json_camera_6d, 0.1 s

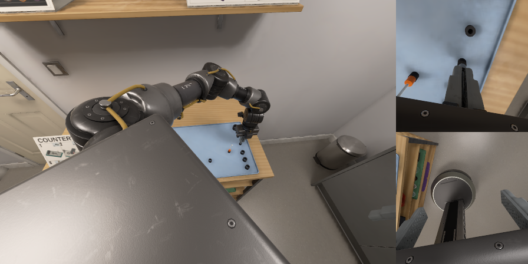R 409 211 268, 0 59 81, 62 63 -46, 110. L 257 46 832, 0 59 81, 100 -8 6, 4. Base. Head 52 54. Camera 753, 0 -59 -81
{"right": {"position": [0.409, 0.211, 0.268], "rotation": [0.784, -0.502, 0.366, 0.621, 0.633, -0.462], "gripper": 0.110}, "left": {"position": [0.257, 0.046, 0.832], "rotation": [-0.098, -0.802, 0.589, 0.995, -0.080, 0.056], "gripper": 0.004}, "base": [0.000, 0.000, 0.000], "head": [0.899, 0.940]}

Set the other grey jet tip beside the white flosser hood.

{"right": {"position": [0.409, 0.211, 0.268], "rotation": [0.784, -0.502, 0.365, 0.621, 0.633, -0.462], "gripper": 0.110}, "left": {"position": [0.241, 0.032, 0.815], "rotation": [-0.098, -0.802, 0.589, 0.995, -0.081, 0.056], "gripper": 0.000}, "base": [0.000, 0.000, 0.000], "head": [0.898, 0.940]}
